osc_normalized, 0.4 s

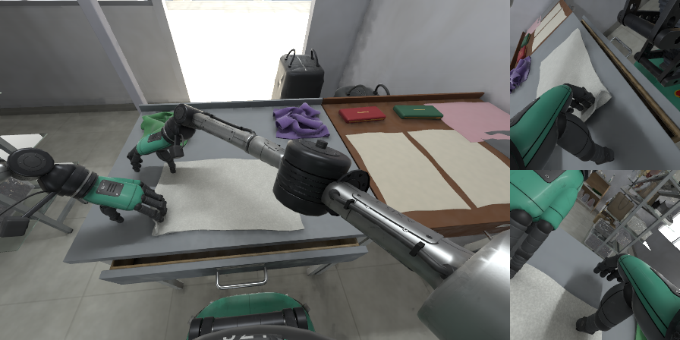R 527 263 831, -2 24 -97, -1 97 24, 84, tips 15 -3 124, 21 96 126, 4 97 125, -13 97 122, -28 97 106. L 369 264 823, 0 4 -100, -1 100 4, 84, tips 15 3 124, 21 -97 125, 4 -96 125, -13 -97 122, -27 -94 107. Base. Head -5 42. Camera 148 -7 1264, 63 -6 -78, -9 -100 1

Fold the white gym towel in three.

[0.001, 0.073, 0.008, 0.053, -0.003, 0.004, -0.75, 0.000, 0.000, 0.000, 0.000, 0.000, 0.000, 0.000, 0.000, 0.000, 0.000, 0.000, 0.000, 0.000, 0.000, 0.000, 0.001, 0.079, -0.001, 0.000, 0.000, 0.000, -0.75, 0.000, 0.000, 0.000, 0.000, 0.000, 0.000, 0.000, 0.000, 0.000, 0.000, 0.000, 0.000, 0.000, 0.000, 0.000, 0.000, 0.000, 0.000, 0.000, 0.000]
